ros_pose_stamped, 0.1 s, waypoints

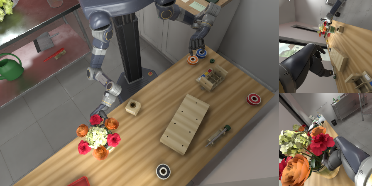R 571 -447 989, 91 -23 -35, -26 -97 -2, 0, tips 17 35 106, 19 52 109, 7 43 67, -10 40 60, -21 38 55. L 438 232 1109, 63 -16 -76, -6 97 -25, 48, tips 15 -4 125, 15 -90 126, 6 -44 74, -10 -41 66, -21 -39 60. Base. Camera 954 -324 1938, -45 15 -88, 42 90 -6
right_pose: {position: {x: 0.5712, y: -0.4470, z: 0.9894}, orientation: {x: 0.814, y: -0.111, z: 0.566, w: 0.066}}
right_gripper: {position: 0.0000}
right_thumb: {thumb_x: 0.0173, thumb_y: 0.0354, thumb_z: 0.1063}
right_index: {index_x: 0.0189, index_y: 0.0523, index_z: 0.1089}
right_middle: {middle_x: 0.0065, middle_y: 0.0432, middle_z: 0.0669}
right_ring: {ring_x: -0.0095, ring_y: 0.0399, ring_z: 0.0599}
right_little: {little_x: -0.0207, little_y: 0.0378, little_z: 0.0551}
left_pose: {position: {x: 0.4380, y: 0.2319, z: 1.1087}, orientation: {x: -0.068, y: 0.935, z: -0.109, w: 0.330}}
left_gripper: {position: 0.0478}
left_thumb: {thumb_x: 0.0147, thumb_y: -0.0039, thumb_z: 0.1247}
left_index: {index_x: 0.0148, index_y: -0.0897, index_z: 0.1256}
left_middle: {middle_x: 0.0062, middle_y: -0.0437, middle_z: 0.0742}
left_ring: {ring_x: -0.0098, ring_y: -0.0405, ring_z: 0.0659}
left_little: {little_x: -0.0210, little_y: -0.0391, little_z: 0.0596}
base: {forward: 0.0000, left: 0.0000, turn_left: 0.000}

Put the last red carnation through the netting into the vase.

right_pose: {position: {x: 0.5714, y: -0.4469, z: 0.9904}, orientation: {x: 0.815, y: -0.111, z: 0.565, w: 0.067}}
right_thumb: {thumb_x: 0.0173, thumb_y: 0.0324, thumb_z: 0.1063}
right_index: {index_x: 0.0189, index_y: 0.0549, index_z: 0.1084}
right_middle: {middle_x: 0.0065, middle_y: 0.0432, middle_z: 0.0668}
right_ring: {ring_x: -0.0097, ring_y: 0.0401, ring_z: 0.0596}
right_little: {little_x: -0.0206, little_y: 0.0386, little_z: 0.0541}
left_pose: {position: {x: 0.4381, y: 0.2322, z: 1.1086}, orientation: {x: -0.072, y: 0.936, z: -0.107, w: 0.327}}
left_gripper: {position: 0.0471}
left_index: {index_x: 0.0148, index_y: -0.0891, index_z: 0.1256}
left_middle: {middle_x: 0.0062, middle_y: -0.0437, middle_z: 0.0741}
left_little: {little_x: -0.0215, little_y: -0.0394, little_z: 0.0593}
base: {forward: 0.0002, left: -0.0004, turn_left: 0.000}
